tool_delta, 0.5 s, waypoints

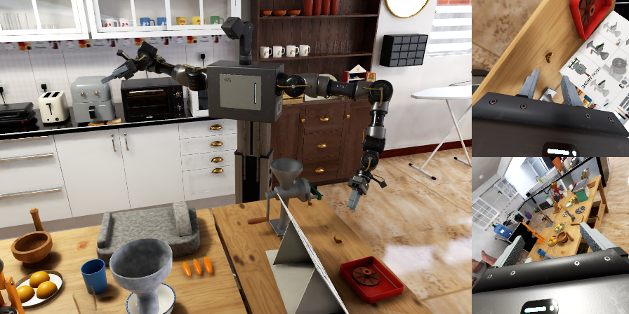R -584 312 1623, -55 21 -81, -70 41 58, 110. L 479 794 1265, -42 76 -50, -48 -65 -59, 44. Base. Camera 926, 0 41 91, 100 1 0

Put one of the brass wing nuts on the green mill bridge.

R500500500 L506518548543500500491 B500500501
